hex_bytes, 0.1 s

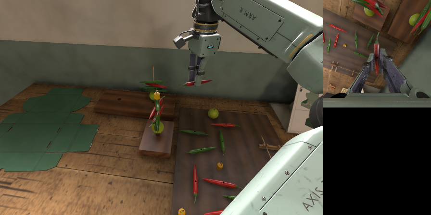R 115 268 456, 0 100 -1, -28 1 96, 12. Base. Camera 1357, 0 65 76, 100 0 0

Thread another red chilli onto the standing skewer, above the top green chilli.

8C49187BF7FF8028FCEC9800800800
